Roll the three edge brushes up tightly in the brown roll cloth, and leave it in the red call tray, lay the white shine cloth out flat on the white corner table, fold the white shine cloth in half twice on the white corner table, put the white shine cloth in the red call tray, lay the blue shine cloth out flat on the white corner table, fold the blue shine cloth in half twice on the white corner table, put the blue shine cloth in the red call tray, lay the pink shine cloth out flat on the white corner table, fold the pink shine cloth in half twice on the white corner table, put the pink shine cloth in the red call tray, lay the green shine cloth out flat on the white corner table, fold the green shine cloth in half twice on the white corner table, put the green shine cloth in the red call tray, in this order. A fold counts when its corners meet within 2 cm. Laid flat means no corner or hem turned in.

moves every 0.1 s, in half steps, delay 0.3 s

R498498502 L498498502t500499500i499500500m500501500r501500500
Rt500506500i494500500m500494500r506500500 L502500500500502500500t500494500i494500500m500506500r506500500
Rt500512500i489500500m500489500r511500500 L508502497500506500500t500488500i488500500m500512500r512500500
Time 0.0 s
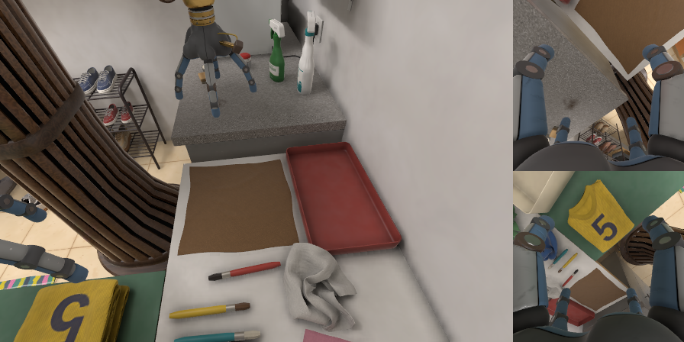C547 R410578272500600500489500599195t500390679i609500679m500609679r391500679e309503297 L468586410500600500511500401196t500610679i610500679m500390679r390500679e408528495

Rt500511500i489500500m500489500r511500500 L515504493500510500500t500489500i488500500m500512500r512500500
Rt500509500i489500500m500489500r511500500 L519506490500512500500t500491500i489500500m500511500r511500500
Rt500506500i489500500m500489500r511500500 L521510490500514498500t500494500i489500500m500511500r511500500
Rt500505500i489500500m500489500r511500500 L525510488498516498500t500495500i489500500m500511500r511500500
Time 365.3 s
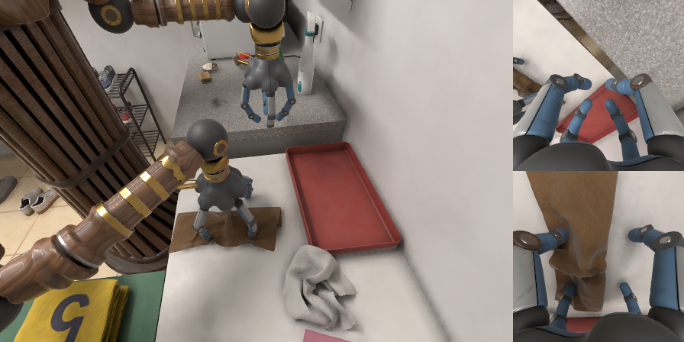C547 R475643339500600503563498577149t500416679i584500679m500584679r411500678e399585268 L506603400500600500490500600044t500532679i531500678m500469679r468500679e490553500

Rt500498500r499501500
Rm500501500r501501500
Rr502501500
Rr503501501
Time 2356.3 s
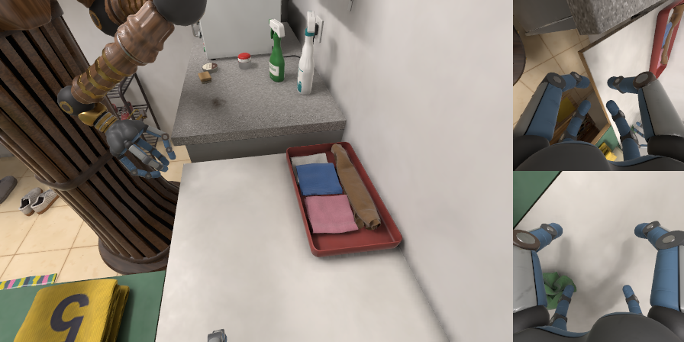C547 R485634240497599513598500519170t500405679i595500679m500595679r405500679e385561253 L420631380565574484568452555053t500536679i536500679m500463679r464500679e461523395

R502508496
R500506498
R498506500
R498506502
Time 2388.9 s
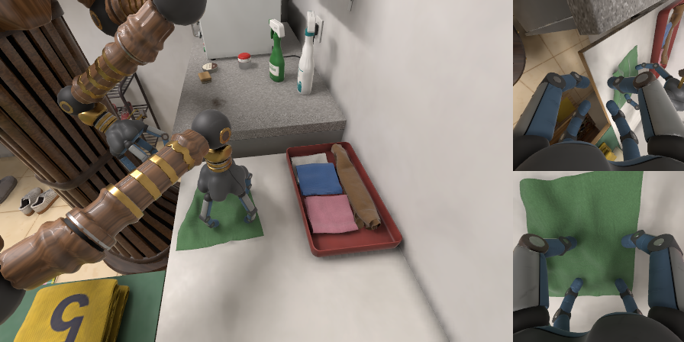C547 R475643345500600500580500439112t500434679i568499679m500566679r438500678e405575268 L420631380565574484568452555053t500536679i536500679m500463679r464500679e461523395

R475510494i497500501r493499501
R476510496i496499500
R478510496500498502500i496499500
R480510496i496499500e485502491
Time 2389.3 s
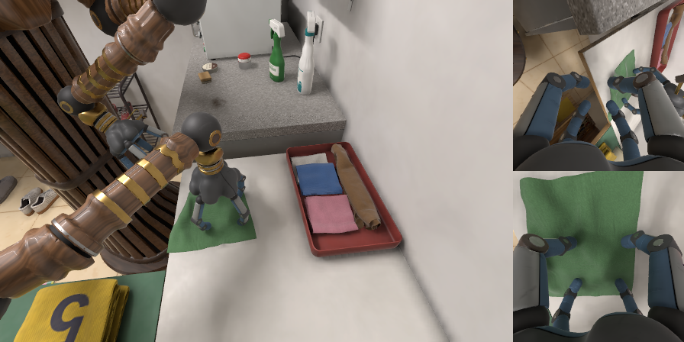C547 R470643343500600500579500439111t500434679i568500679m500566679r435499678e401576265 L420631380565574484568452555053t500536679i536500679m500463679r464500679e461523395

R478510498e483502489
R478510498r495499502e483506491
R478510498e483506491
R478510498m500501500r496499502
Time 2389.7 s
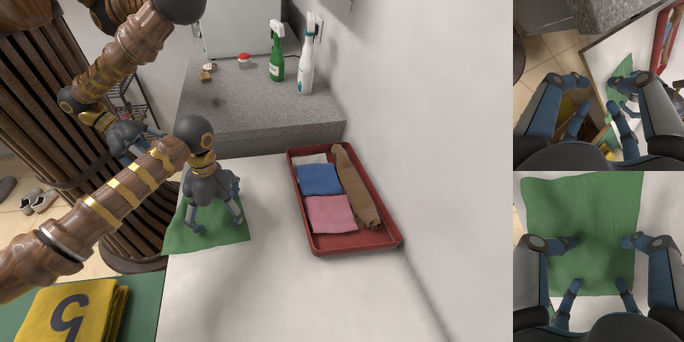C547 R466643342500600500580500440111t500434679i566500679m500565679r434499678e398576263 L420631380565574484568452555053t500536679i536500679m500463679r464500679e461523395

R480512498
R480512498
R480512498
R480512498i498498500
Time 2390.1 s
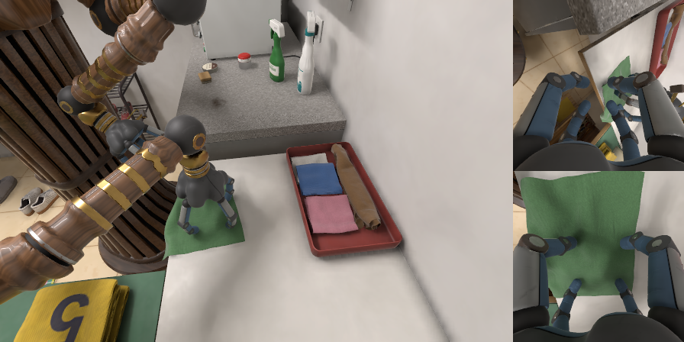C547 R462643341500600500580500440112t500434679i565500679m500566679r433500679e396575262 L420631380565574484568452555053t500536679i536500679m500463679r464500679e461523395

R480512498i499498500
R480512498
R482512499
R482512499i499498501
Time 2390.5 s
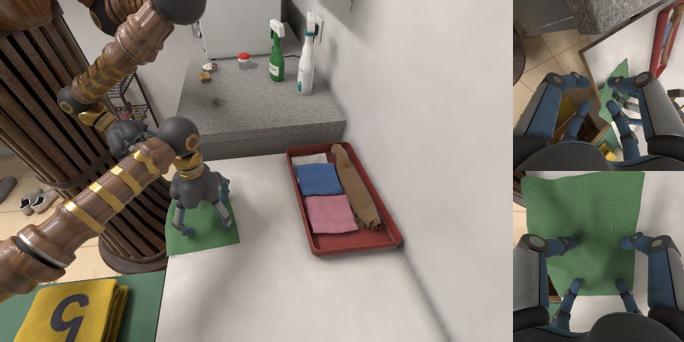C547 R459643340500600499580500440112t500434679i565500679m500566679r434500679e393576260 L420631380565574484568452555053t500536679i536500679m500463679r464500679e461523395

R484512499r496498501
R484512501
R484512501i499498501
R486512501
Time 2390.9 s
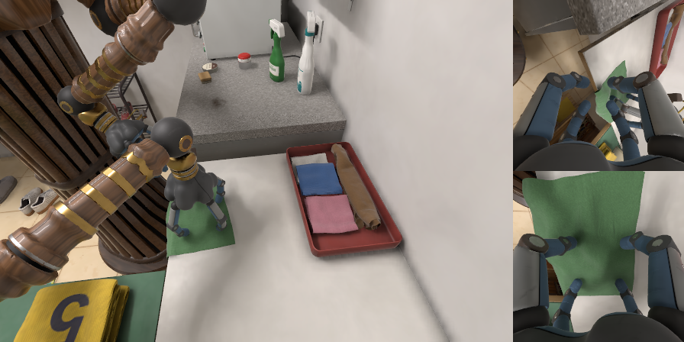C547 R456643339500600499580500440112t500434679i565500679m500566679r434500679e391576259 L420631380565574484568452555053t500536679i536500679m500463679r464500679e461523395

R486512501
R486512501
R486512501
R486512501i498498500
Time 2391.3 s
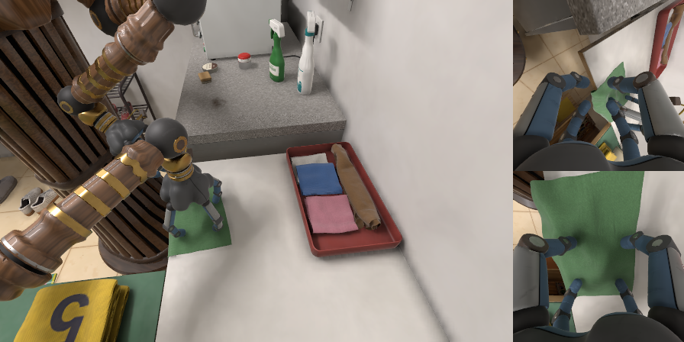C547 R454643339500600500580500440112t500434679i566500679m500566679r434500679e389577258 L420631380565574484568452555053t500536679i536500679m500463679r464500679e461523395

R488512501r496497501
R490512501
R490512503
hold
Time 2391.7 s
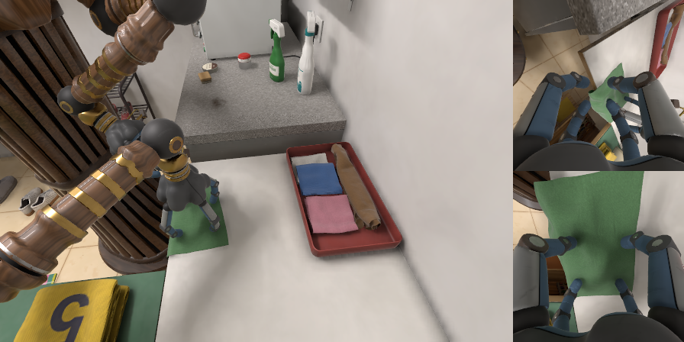C547 R452643339500600500580500440112t500434679i566500679m500566679r434500679e388577258 L420631380565574484568452555053t500536679i536500679m500463679r464500679e461523395

hold
Rm500499500
hold
hold
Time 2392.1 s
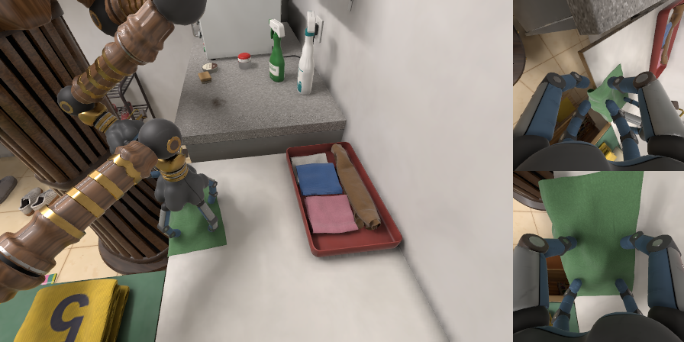C547 R451643339500600500580500440112t500434679i566500679m500566679r434500679e387577258 L420631380565574484568452555053t500536679i536500679m500463679r464500679e461523395

hold
hold
hold
hold
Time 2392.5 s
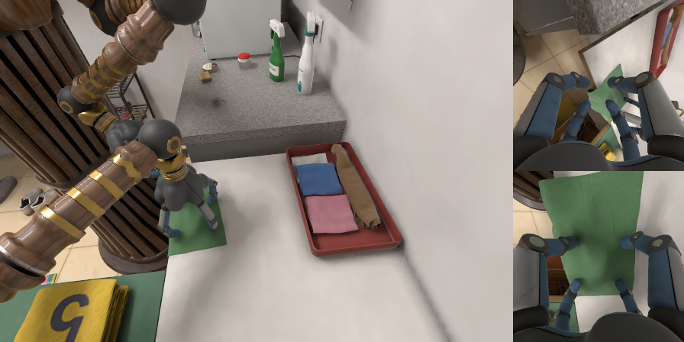C547 R451643339500600500580500440112t500434679i566500679m500566679r434500679e387577258 L420631380565574484568452555053t500536679i536500679m500463679r464500679e461523395

R496508502
R496506502500502504500
R498504502501502508500r497498500
R498502502501500508500r499499500
R498502502501500508500r502501500
R498502502r503502500
R496502502500500506500m499500501
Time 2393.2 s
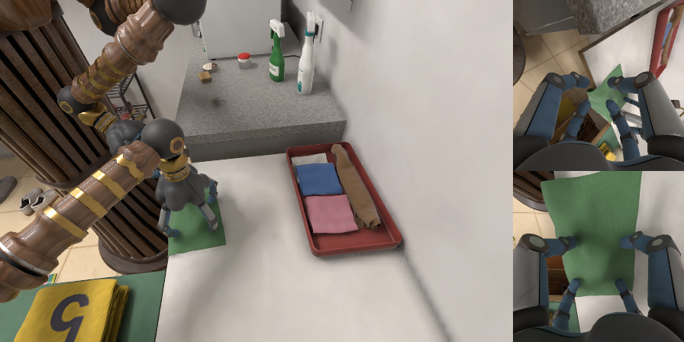C547 R451643339496600500580503440112t500434679i565499679m500566678r431498679e389577258 L420631380565574484568452555053t500536679i536500679m500463679r464500679e461523395

R494502502r502501499
R492504503i500501500e502496500
R488504501i501501500m498499501
R486504501
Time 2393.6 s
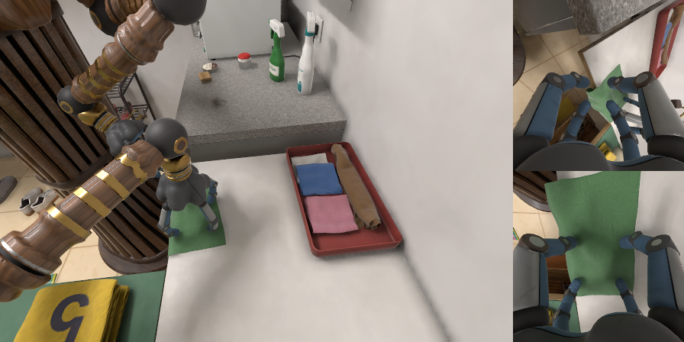C547 R450642339494600500580505440112t500434679i565498679m501566679r434500679e390576258 L420631380565574484568452555053t500536679i536500679m500463679r464500679e461523395

R484504501i501501500
R482504501m497498501
R482504499
R484504499
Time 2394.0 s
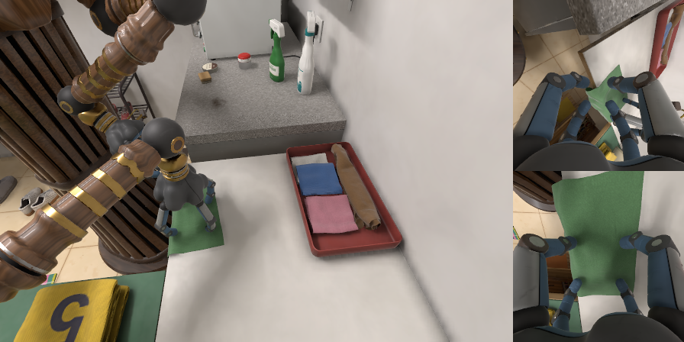C547 R448642339494600500580504440113t500434679i565499679m501567679r435500679e388576258 L420631380565574484568452555053t500536679i536500679m500463679r464500679e461523395

R484504501m497498500
R486504501m497498500
R488504501
R490504503m498498500
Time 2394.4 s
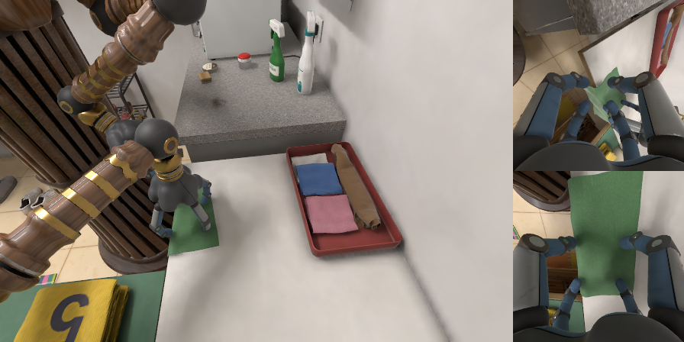C547 R445642338495600500580504440113t500434679i565500679m500567679r435500679e386576257 L420631380565574484568452555053t500536679i536500679m500463679r464500679e461523395

R492504503
hold
Rm499498500
hold
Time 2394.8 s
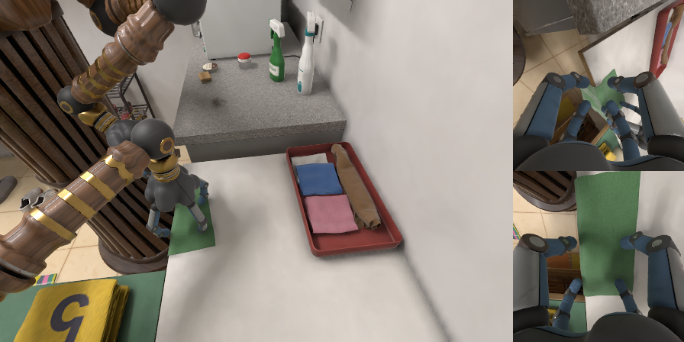C547 R444642338494600500580504440112t500434679i565500679m499566679r435500679e385576256 L420631380565574484568452555053t500536679i536500679m500463679r464500679e461523395

hold
Rm500499501
hold
hold
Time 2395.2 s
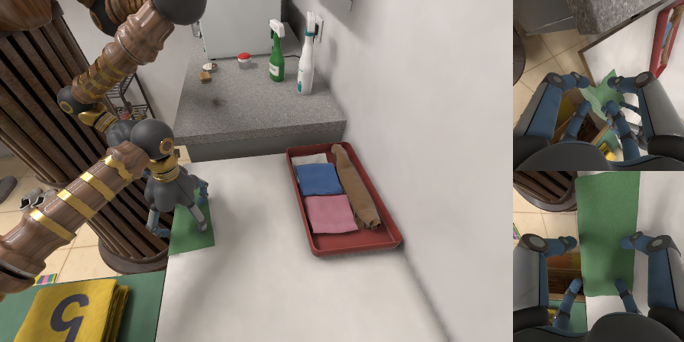C547 R443642338494600500580505440111t500434679i566500679m499565678r435500679e385576256 L420631380565574484568452555053t500536679i536500679m500463679r464500679e461523395

R496504502500500502500m500500501
hold
Rm500500501
hold
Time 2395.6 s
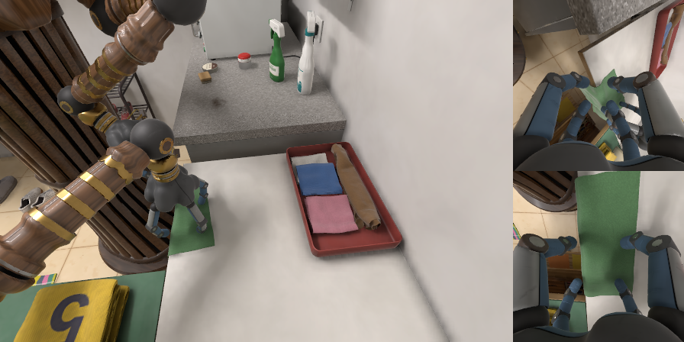C547 R443642338495600500580504440111t500434679i566500679m499565679r435500679e385576256 L420631380565574484568452555053t500536679i536500679m500463679r464500679e461523395

Rm500500501
R498504502
hold
Rm501500500
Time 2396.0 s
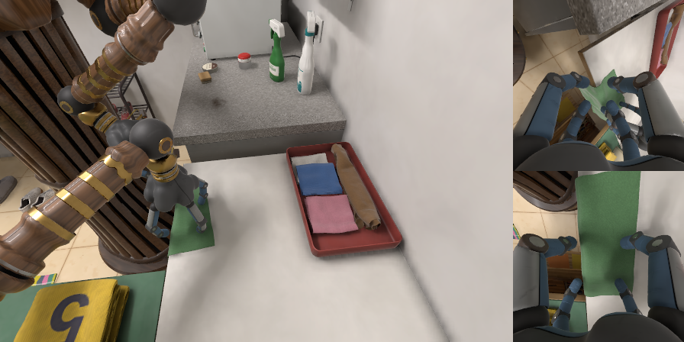C547 R443642338495600499580504440111t500434679i566500679m500565679r435500679e385576256 L420631380565574484568452555053t500536679i536500679m500463679r464500679e461523395

hold
Rm501501500
hold
Ri500499500
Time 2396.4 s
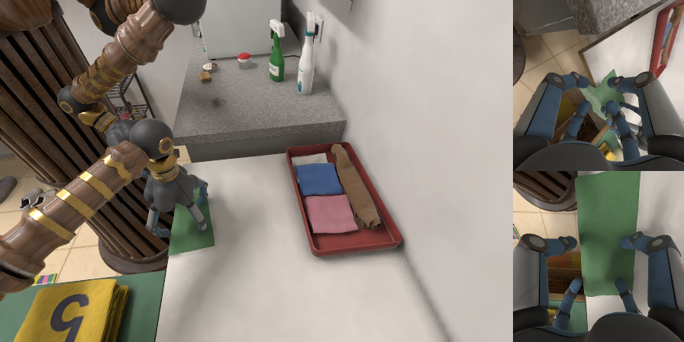C547 R443642338495600500580504440111t500434679i566500679m500565679r435500679e385576256 L420631380565574484568452555053t500536679i536500679m500463679r464500679e461523395

hold
Rm501501501
hold
hold
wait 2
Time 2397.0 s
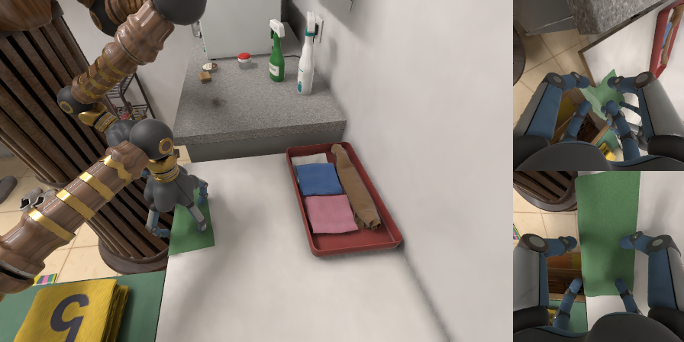C547 R443642338495600500579504439111t500434679i566500679m500565679r435500679e385576256 L420631380565574484568452555053t500536679i536500679m500463679r464500679e461523395

hold
Rm501502501
hold
R502504502
R504504504i500500499
R506504504500500504500i500501500
R508504503
R510504503m503504501
